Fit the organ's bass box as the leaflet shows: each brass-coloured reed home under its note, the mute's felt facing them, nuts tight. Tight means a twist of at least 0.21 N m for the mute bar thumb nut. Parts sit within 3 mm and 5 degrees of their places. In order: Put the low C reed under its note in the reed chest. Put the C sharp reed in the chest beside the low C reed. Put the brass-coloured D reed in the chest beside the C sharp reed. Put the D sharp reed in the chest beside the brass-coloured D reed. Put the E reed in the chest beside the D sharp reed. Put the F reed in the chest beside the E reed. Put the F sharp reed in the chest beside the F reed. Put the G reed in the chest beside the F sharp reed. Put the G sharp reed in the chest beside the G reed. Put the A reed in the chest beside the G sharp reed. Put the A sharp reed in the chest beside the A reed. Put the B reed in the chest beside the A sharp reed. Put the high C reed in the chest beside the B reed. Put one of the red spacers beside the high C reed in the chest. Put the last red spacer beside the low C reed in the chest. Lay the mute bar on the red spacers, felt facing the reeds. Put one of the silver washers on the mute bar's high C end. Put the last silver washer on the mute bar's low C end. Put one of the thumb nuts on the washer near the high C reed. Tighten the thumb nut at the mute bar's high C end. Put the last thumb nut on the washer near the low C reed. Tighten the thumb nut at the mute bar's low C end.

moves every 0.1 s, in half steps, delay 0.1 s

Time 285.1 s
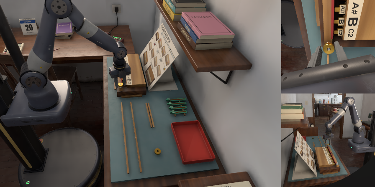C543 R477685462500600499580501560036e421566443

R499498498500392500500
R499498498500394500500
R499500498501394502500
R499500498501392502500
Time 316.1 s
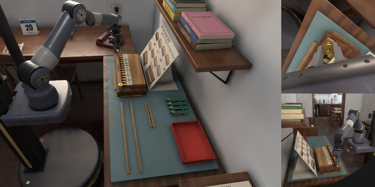C543 R462684556500600500567500574027e419593491

R498500496502606499500
R498500496501604497500
R498500496500578500500
R497500497500550500500
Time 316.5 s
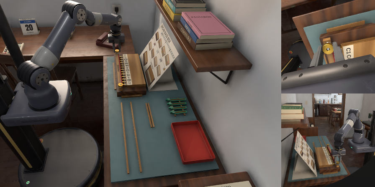C543 R462684557500600500600500506027e419593491

R497500497499538498500
R497500497500536500500
R497500497500536500500
R498500496500532500500
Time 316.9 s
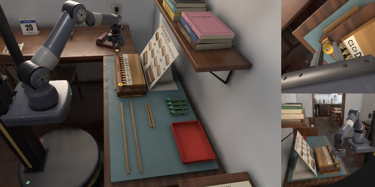C543 R462684557500600500597500476027e419593491

R498500496500518500500
R497500497500506500500
hold
hold
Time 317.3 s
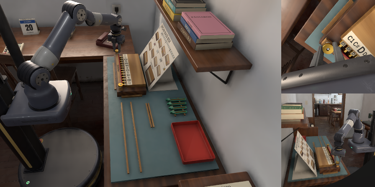C543 R462684557500600500593500464027e419593491

R499498498500500500500
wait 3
R498498496500488500510
R497500497500470500509
R497500499500438500500
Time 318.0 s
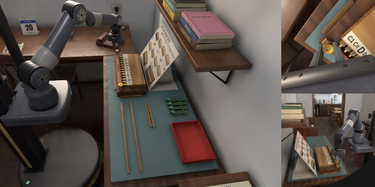C543 R462684556500600500595500470037e419593491

R499498498500408500500
R499498498500394500500
R499498498500394500500
R499498498498392501500
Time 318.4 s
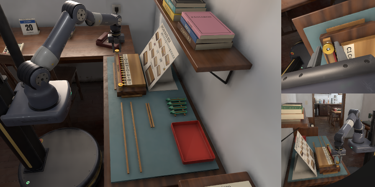C543 R462685556501600500593499537036e419593491

R498498496498390501500
R498498496501394502500
R499498498501394502500
R499498498500394500500
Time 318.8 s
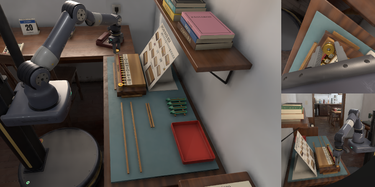C543 R462684556500600500536500593036e419593491

R499498498500392500500
R499498498498390501500
R499498498498392501500
R497498499500394500500
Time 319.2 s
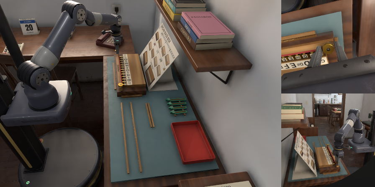C543 R462685556500600500455500589036e419593491

R499498498501394502500
R499498498499392503500
R499498498498390501500
R499498498500390500500
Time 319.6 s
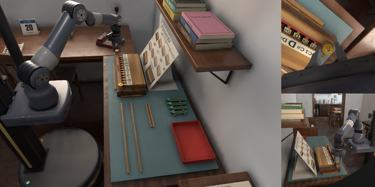C543 R462684556500600500404500528036e419593491

R499498498500394500500
R499498498500392500500
R499498498500394500500
R499498498501392502500
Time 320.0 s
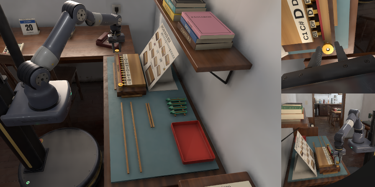C543 R462684556501600500420501440036e419593491

R498498496501394502500
R498498496500394500500
R499498498500392500500
R497498499500392500500
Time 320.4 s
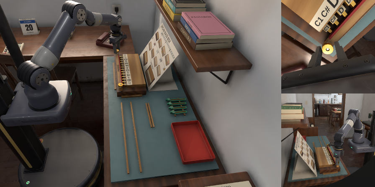C543 R462684556500600500478500402036e419593491

R499498498500390500500
R499498498500392500500
R499500498498402501489
hold
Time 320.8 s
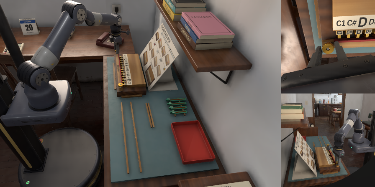C543 R462684556500600500556500417036e419593491

R499498498500506500500
R499498498502558499500
R499498498502592499500
R499498498502608499494
